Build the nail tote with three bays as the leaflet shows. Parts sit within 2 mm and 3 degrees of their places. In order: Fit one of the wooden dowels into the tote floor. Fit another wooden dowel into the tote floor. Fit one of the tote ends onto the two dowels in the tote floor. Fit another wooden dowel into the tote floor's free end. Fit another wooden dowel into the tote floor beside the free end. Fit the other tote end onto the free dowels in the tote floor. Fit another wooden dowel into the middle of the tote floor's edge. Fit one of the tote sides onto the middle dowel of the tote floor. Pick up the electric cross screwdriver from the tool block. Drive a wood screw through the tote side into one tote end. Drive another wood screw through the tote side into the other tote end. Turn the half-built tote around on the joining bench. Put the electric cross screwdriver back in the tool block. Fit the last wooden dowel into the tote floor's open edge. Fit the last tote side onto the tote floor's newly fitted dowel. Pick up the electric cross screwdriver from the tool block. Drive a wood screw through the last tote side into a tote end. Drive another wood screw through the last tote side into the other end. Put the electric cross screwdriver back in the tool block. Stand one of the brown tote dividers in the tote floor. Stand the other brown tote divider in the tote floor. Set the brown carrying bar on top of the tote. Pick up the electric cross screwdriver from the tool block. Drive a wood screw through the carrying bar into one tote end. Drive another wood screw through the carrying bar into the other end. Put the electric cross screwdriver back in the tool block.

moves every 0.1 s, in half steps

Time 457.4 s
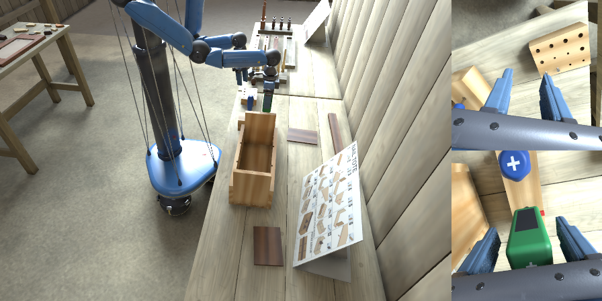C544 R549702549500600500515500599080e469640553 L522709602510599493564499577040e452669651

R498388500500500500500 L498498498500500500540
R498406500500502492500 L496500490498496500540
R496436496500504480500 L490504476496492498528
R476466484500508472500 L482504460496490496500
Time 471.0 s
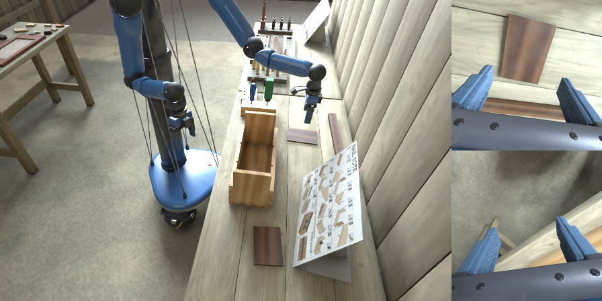C544 R454709485509599491565501576080e396669546 L596714532500600500518500598092e531648577

hold
hold
hold
hold
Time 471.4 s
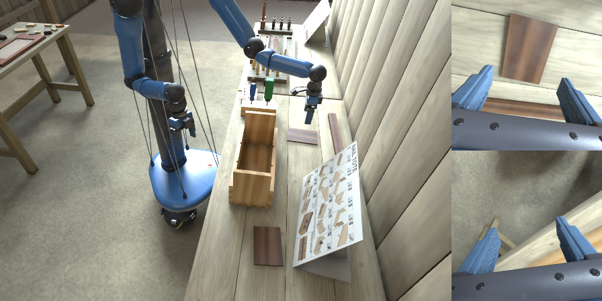C544 R454709484509599491565501576080e396669546 L597714532500600500518500598092e531648577

R500504502 L500504502
R500516500e500516500 L500516500e500516500
R500532498e500534500 L500532498e500534500
R500544498e500542500 L500546498e500542500
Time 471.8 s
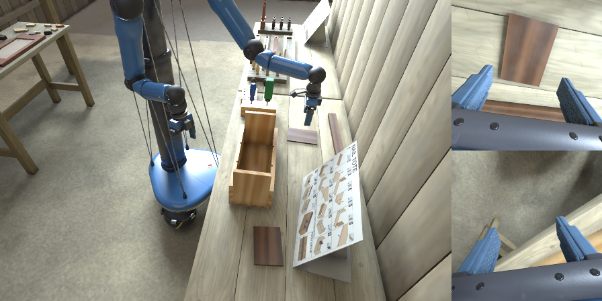C544 R454713485509599491565501576080e396673546 L596718532500600500518500598092e531651577

R500550500e498540502 L500550500e502540500
R500546502e498540502 L500544502e500540500
R500542502e500540500 L500540500e500540500
R500538500e500540500 L500538500e500540500
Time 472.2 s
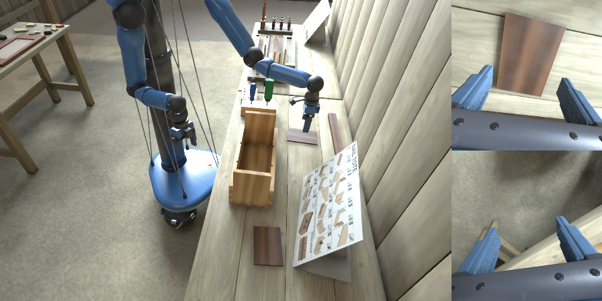C544 R454723485509599491565501576080e395681546 L596728532500600500518500598092e531660577

R500536500e500540500 L500536500e500540500
R500526500e502540498 L500526500e498542502
R500512500e502526498 L500512500e498526500
hold
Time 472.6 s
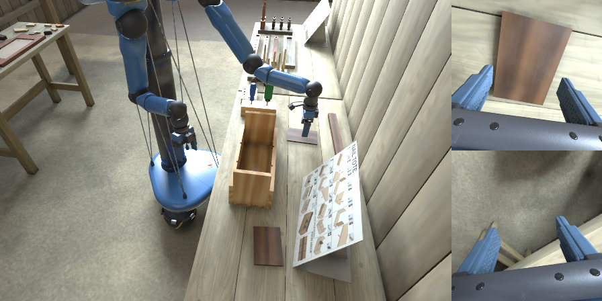C544 R454729485509599491565501576080e396689546 L597734532500600500518500598092e531668577

hold
R498500500
hold
L500500500500500500460
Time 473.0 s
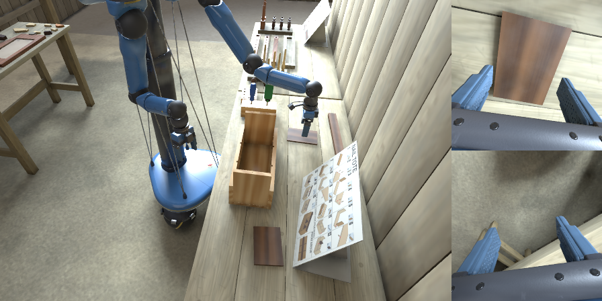C544 R454729485509599491565501576080e396689546 L597734532500600500518500598092e531668577

L500500500500500500460
L500500500500500500460
L500500500500500500460
hold
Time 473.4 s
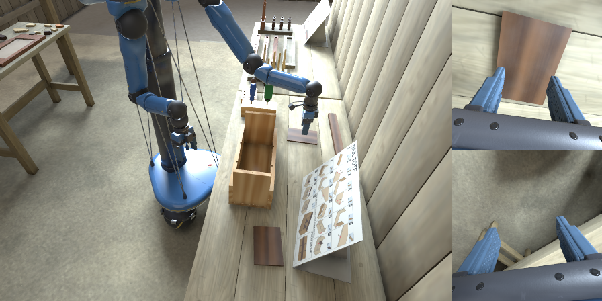C544 R454729485509599491565501576080e396689546 L597734532500600500518500598054e531668577

hold
hold
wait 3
L496498500
hold
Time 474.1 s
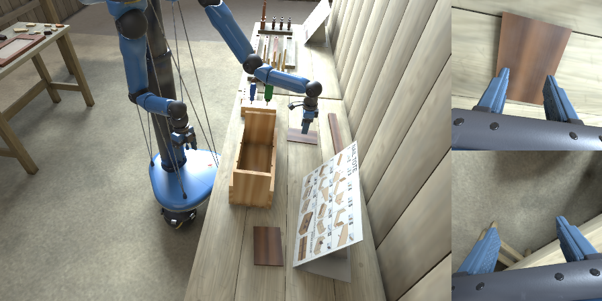C544 R454729485509599491565501576080e396689546 L596734532500600500518500598050e531668577

hold
hold
L500524500
L500546502
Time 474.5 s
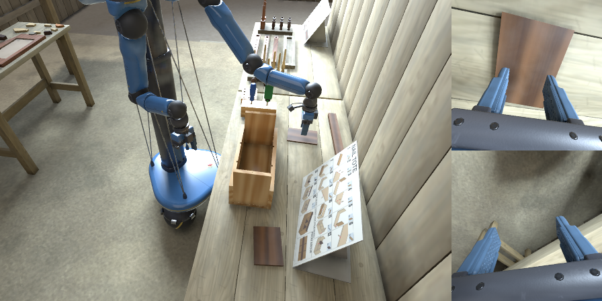C544 R454729485509599491565501576080e396689546 L596737532500600500518500598050e531668577

L500546502
L502536500
L498528502
L496520504
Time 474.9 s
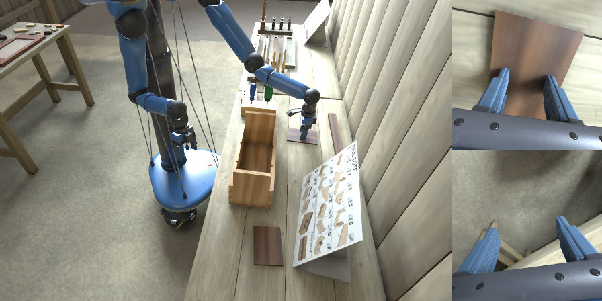C544 R454729485509599491565501576080e396689546 L596744532500600500518500598050e533666576

L496518504
hold
hold
hold
